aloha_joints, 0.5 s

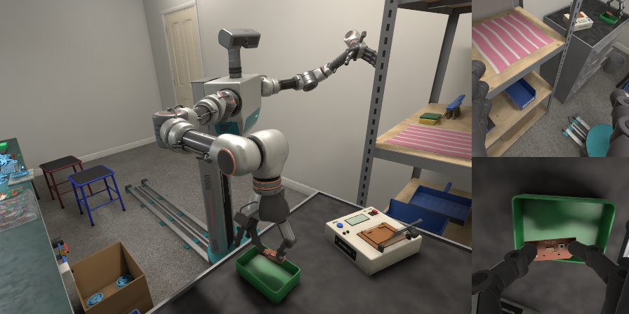R joints 52 95 -52 64 -92 85 -9, 395 -795 81, 6 -11 -99, -93 35 -10, 32, tips 0 -23 145, 23 82 143, 0 27 146, -23 82 143. L joints 86 43 -44 66 -63 89 -133, 635 233 402, 19 -85 -49, -97 -24 5, 126, tips 0 76 145, 23 -74 147, 0 -74 147, -23 -74 147. Torso joints 728. Base. Camera 495 -1228 500, -33 86 -39, 94 33 -7
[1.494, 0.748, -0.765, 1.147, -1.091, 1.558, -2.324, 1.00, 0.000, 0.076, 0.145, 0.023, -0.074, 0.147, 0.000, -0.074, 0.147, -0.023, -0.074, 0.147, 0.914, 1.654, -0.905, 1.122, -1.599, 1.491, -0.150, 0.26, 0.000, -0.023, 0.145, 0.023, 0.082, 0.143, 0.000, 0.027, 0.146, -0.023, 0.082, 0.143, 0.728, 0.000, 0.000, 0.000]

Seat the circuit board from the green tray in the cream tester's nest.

[1.494, 0.747, -0.765, 1.145, -1.092, 1.558, -2.325, 1.00, 0.000, 0.076, 0.145, 0.023, -0.074, 0.147, 0.000, -0.074, 0.147, -0.023, -0.074, 0.147, 0.967, 1.731, -0.943, 1.528, -1.858, 1.210, -0.138, 0.14, 0.000, -0.019, 0.144, 0.023, 0.082, 0.143, 0.000, 0.020, 0.145, -0.023, 0.082, 0.143, 0.729, 0.000, 0.000, 0.000]
